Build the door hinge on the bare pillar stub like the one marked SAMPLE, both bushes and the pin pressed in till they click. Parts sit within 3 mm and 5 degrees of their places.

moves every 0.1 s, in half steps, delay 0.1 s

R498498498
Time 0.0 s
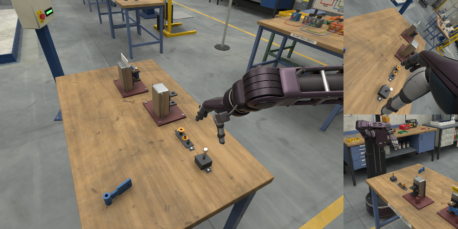C539 R530594349500600500451500587081t513490603i518589604m503590605r489590602l476588586e609547319

hold
Ri501500500r500491501l500498501
R500500496m501500500r500464495l502480506
Ri502500500m502500500r502446473l505455497
Rr502457456l506449473
Rl503468461
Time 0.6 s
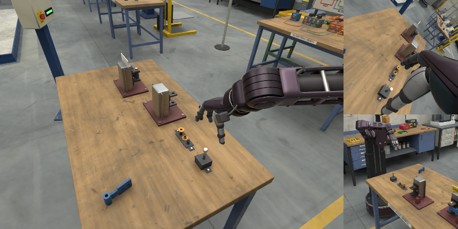C539 R530594348500600500451500587081t513490603i519589604m504590605r490553596l478565591e610547319

Rl502490471
Rl500500486
Rr500501496
Rl500501498 B500498502
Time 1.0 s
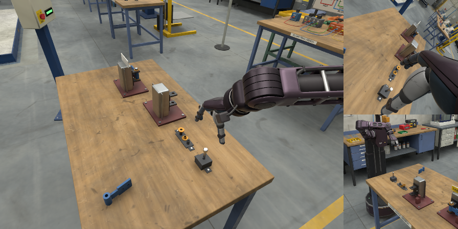C539 R530594348500600500451500587081t513489603i520589604m505590605r491533559l482532553e610547319

Rl500500499 B499494508
B497489516
B495483525
B495477533
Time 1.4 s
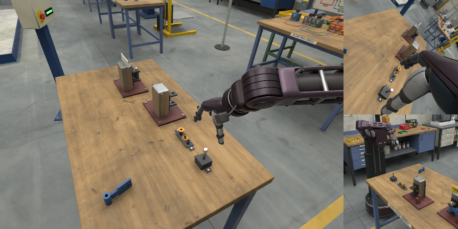C539 R529594348500600500449500586081t513489603i520589604m505590605r491534556l482533551e610547321

B494471541
B493466548
B492461555
B491456562
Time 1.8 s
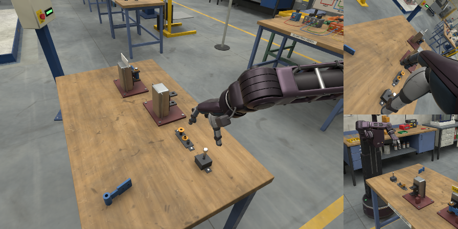C539 R526594346500600500440500580081t513489603i520589604m505590605r491534556l482532550e609547328

B491453567
B490449571
B490445577
B490443580
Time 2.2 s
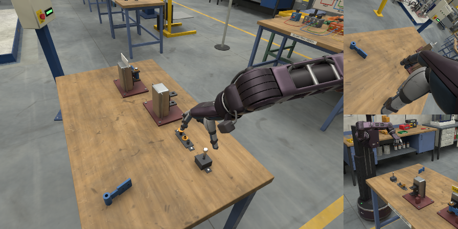C539 R522594341500600500426500567081t513489603i520589604m505590605r491534556l482532550e606547339

B490442582
B489440584
B489439586
B489439586
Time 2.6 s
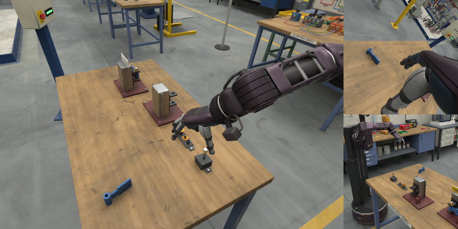C539 R517594334500600500412500547081t513489603i520589604m505590605r491534556l482532550e600547353

B490439586
B490440584
B490441582
B490445578
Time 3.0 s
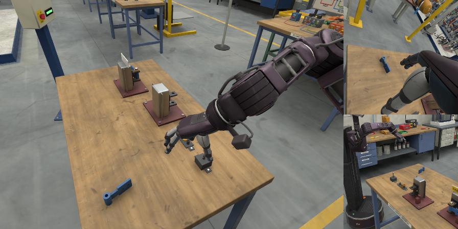C539 R514594326500600500403500524081t513489603i520589604m505590605r491534556l482532550e589547364

B490447575
B490451570
B491454566
B492459559
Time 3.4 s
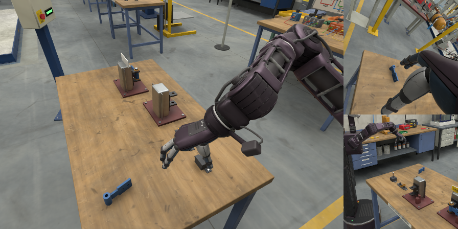C539 R513594318500600500400500502081t513489603i520589604m505590605r491534556l482532550e578547372

B493463552
B493467545
B494473537
B495479530
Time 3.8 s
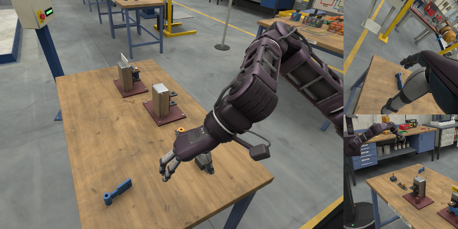C539 R514594313500600500401500486081t513489603i520589604m505590605r491534556l482532550e569547376

B496485522
B498491513
hold
hold
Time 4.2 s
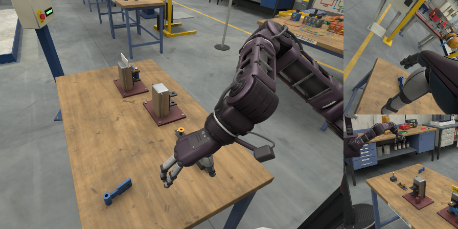C539 R514594311500600500402500479081t513489603i520589604m505590605r491534556l482532550e565547378

hold
hold
hold
R502500500
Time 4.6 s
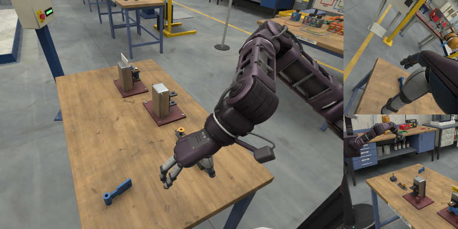C539 R514594311500600500402500479081t513489603i520589604m505590605r491534556l482532550e565547378

R502508498e500510500
R502524496e500524500
R502540498e500538500
R502550498e498546502
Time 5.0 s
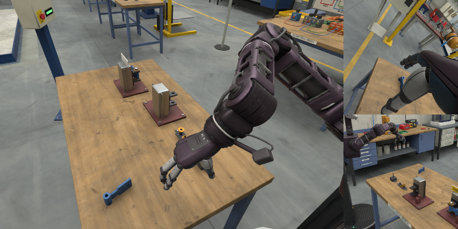C539 R514597311500600500402500479081t513489603i520589604m505590605r491534556l482532550e565549378

R502550498e498546502
R502544498e500544502
R504540498e500544502
R504540498e500542502
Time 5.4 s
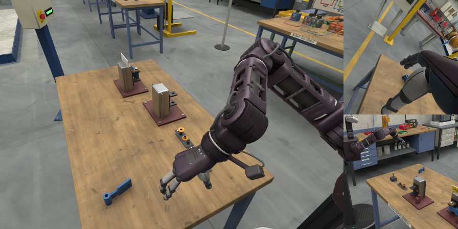C539 R514607311500600500402500479081t513489603i520589604m505590605r491534556l482532550e565559378

R502538498e500540500
R502540498e500540500
R502536498e502540500
R502530498e504538500
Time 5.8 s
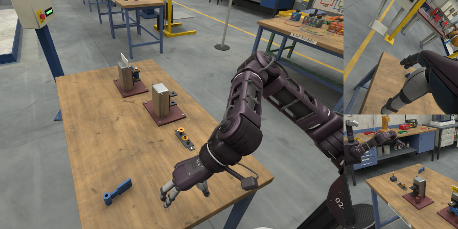C539 R514616311500600500402500479081t513489603i520589604m505590605r491534556l482532550e565567378

R502516498e504526500
hold
R502498498
hold
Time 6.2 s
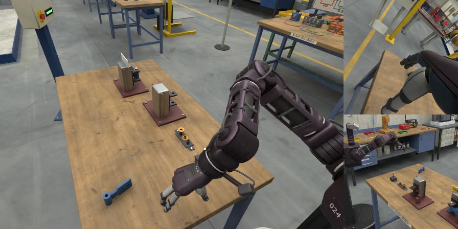C539 R514620311500600500402500479081t513489603i520589604m505590605r491534556l482532550e565573378

hold
R503508522t500502501i500498501m500498500
R505516550t500512501i500485501m500488500
R506524582498502500500t500511501i500486501
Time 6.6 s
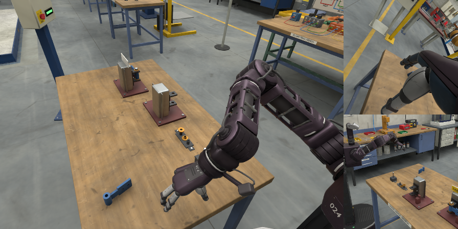C539 R514620312500600500402500479081t513490603i520589604m505589605r491534556l482532550e566573379

R505532602t500513500i500489500m500488500
R507536614t500511500i500491500m500488500e543544593
R507538618500502500500t500513500i500490500m500488500e551548592
R507538618t500507500m500493500e557556588
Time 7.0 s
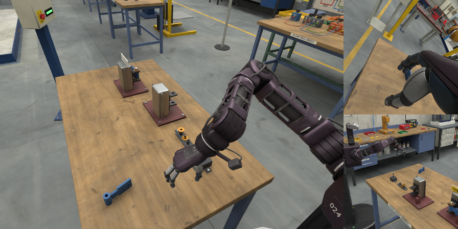C539 R515627333500600499402500480055t513505604i520572606m505574605r491534556l482532550e572581397

R506538620500502498500t500505500m500495500e560566580
R506538620498502498500t500503500i500497500r500500499e564566570
R506538620498504500500t501515497i499492498m500492498r500500498l501501498
R505538618t500505499i500497499m500497499r500500499l501500500
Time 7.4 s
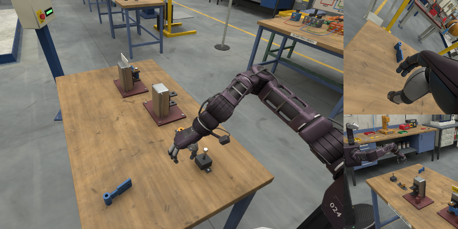C539 R516635358501600497402500481039t513513605i520564606m505565605r491534556l482532550e585594413

R504538620t500498500i500502500m500501500
R504538620500502500500r500500501
R506538620
R506538620500502498500
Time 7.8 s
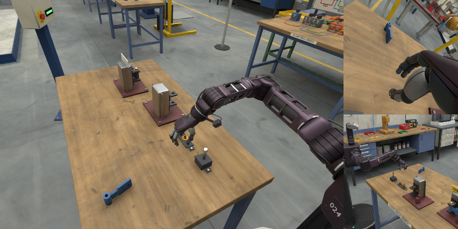C539 R517643384500600496401499483034t513517604i520563605m505563605r491534555l482532550e598608423

R504538620500504498500
R503534612
R503530598500502500500
R504524574
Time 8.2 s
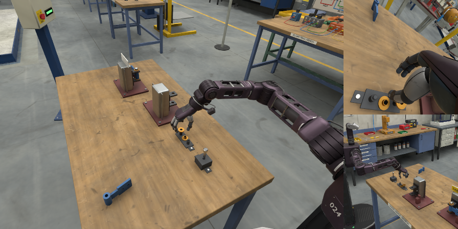C539 R518651409501600495401500485036t513515604i520564605m505564605r491534556l482532550e606615425

R503514548
R501506524
hold
hold
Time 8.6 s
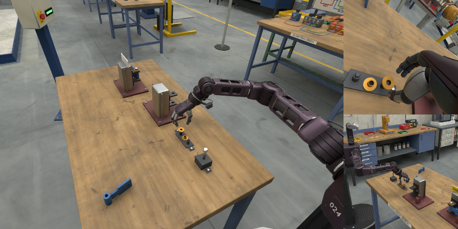C539 R519655421501600495401500485036t513515604i520564605m505564605r491534556l482532550e607616426

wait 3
R500498496
R500498494
hold
R502500498
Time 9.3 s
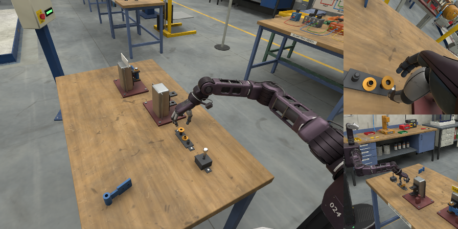C539 R519655421501600495401500485036t513515604i520564605m505564605r491534556l482532550e607616426

hold
R500502498
R498514492
R498528488
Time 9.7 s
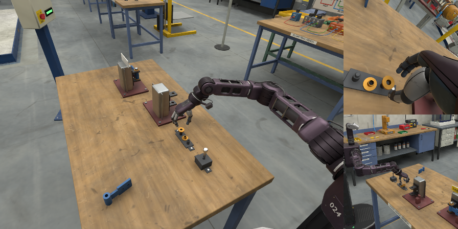C539 R519655421501600495401500485036t513515604i520564605m505564605r491534556l482532550e607616426

R498528488500502502500
R498520492
R500516494
R500514496
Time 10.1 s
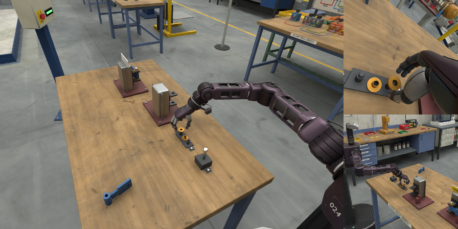C539 R518660419500600495401500486036t513515604i520564605m505564605r491534556l482532550e607616426

R500510498
hold
hold
hold
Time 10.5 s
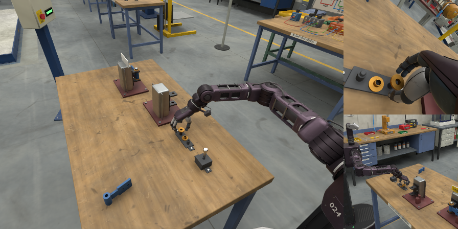C539 R518662419500600495401500486036t513515604i520564605m505564605r491534556l482532550e607616426

Rt500505500i500495500m500496500
hold
Ri500495500m500495500
Rt500504500i500496500m500496500
Ri500499500m500499500r500500499l500500499
